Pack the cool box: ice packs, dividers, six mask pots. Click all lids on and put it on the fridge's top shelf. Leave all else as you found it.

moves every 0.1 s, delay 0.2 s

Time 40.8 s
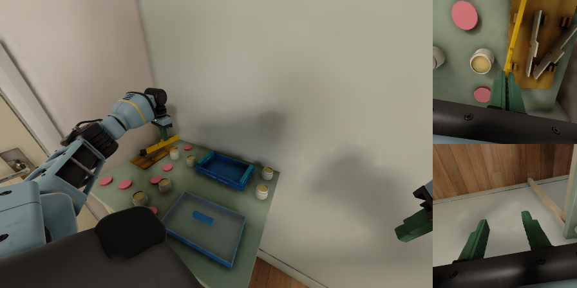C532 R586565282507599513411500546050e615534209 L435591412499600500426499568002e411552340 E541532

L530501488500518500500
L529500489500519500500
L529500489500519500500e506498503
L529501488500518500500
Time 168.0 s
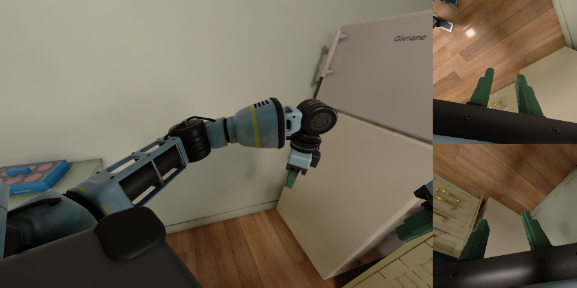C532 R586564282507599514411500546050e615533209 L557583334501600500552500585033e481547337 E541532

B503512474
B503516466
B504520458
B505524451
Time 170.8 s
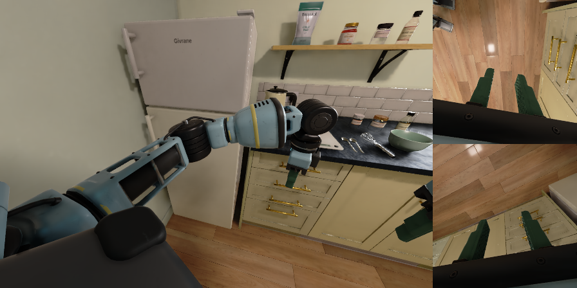C532 R586564282507599513411500546050e615533209 L557583334501600500552500585033e482547337 E541532

hold
hold
hold
R504503488500495500500 L489504506498495497513
R507507476500489500500 L477509513497489494500
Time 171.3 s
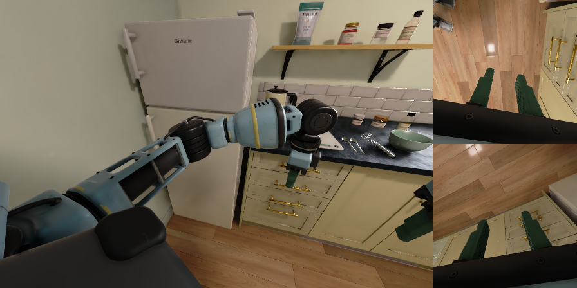C532 R586564282507599513411500546050e615533209 L557583334501600500552500585033e482547337 E541532

R510510467499486500500 L469512518496485492500
R511511462499484501500 L467512520496484491500
R512511460499483501500 L467513521497484491500
R512512459499482500500 L467512520497484490500
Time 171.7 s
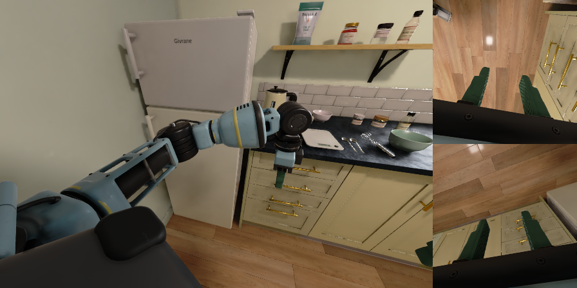C532 R589567273505599514406500533050e618536199 L549586339509600496540500592046e469552342 E541532

R512511460499482500500 L466512520498484490500e446510504
R512512460499483501500 L466512522498484490500e446507500
R512511460499483501500 L467512522499484490500
R512511459499483500500 L467513522500484490500
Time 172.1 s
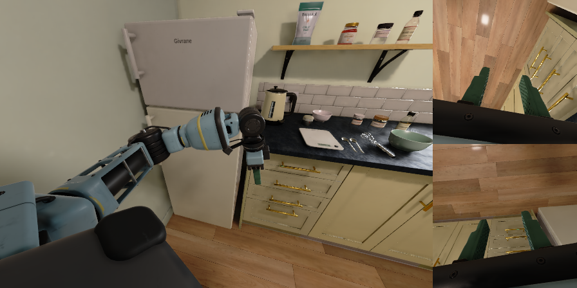C532 R594572255501599514400500507050e621542180 L534592348525597497516499599046e445558345 E541532

R513512459499483500500 L466513522500484490500
R513512460499483500500 L466512522501484490500
R512512460499482500500 L466511523502484491500
R512511460499482500500 L466511523502484491500
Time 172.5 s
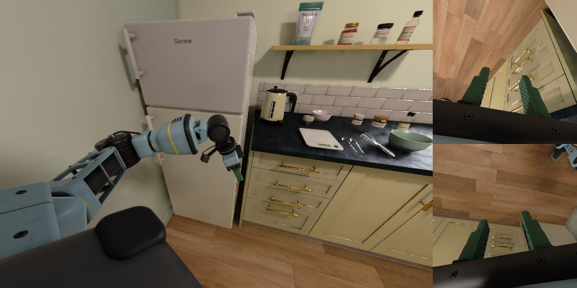C532 R600578237497599513402500481050e619545159 L520598358540592504491500600046e422561342 E541532

R513511460500483500500 L466511523503484490500
R513511460500483500500 L465512523504484490500
R512511460499482499500 L465512523504484491500
R512511461499483499500 L465511524504484491500
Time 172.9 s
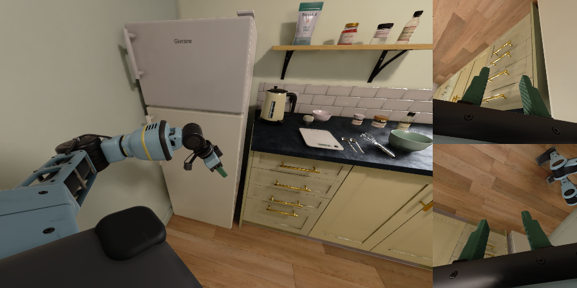C532 R606583220495599511410500456050e611546139 L505603368550584518467500594046e403559335 E541532

R511510465499485500500 L465511524505484491500
R509508471500487500500e481499479 L464511524506483492500
R505505484 L464512524506483493500
L464511524507484493500
